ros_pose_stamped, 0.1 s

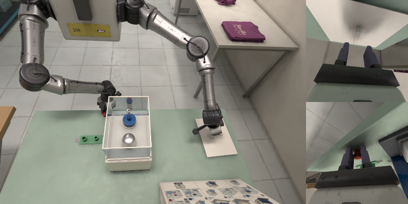R 361 55 21, 30 -17 -94, 50 87 0, 22. L 527 676 96, -4 47 -88, -100 -6 1, 42. Base. Camera 894 244 877, -58 10 -81, 6 99 8
right_pose: {position: {x: 0.3614, y: 0.0547, z: 0.0207}, orientation: {x: 0.254, y: 0.952, z: -0.044, w: 0.167}}
right_gripper: {position: 0.0222}
left_pose: {position: {x: 0.5270, y: 0.6760, z: 0.0956}, orientation: {x: -0.707, y: 0.664, z: 0.180, w: 0.165}}
left_gripper: {position: 0.0419}
base: {forward: 0.0000, left: 0.0000, turn_left: 0.000}

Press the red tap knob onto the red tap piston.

right_pose: {position: {x: 0.3614, y: 0.0547, z: 0.0276}, orientation: {x: 0.254, y: 0.951, z: -0.044, w: 0.168}}
right_gripper: {position: 0.0000}
left_pose: {position: {x: 0.5269, y: 0.6761, z: 0.0957}, orientation: {x: -0.707, y: 0.664, z: 0.180, w: 0.165}}
base: {forward: 0.0000, left: 0.0001, turn_left: 0.000}
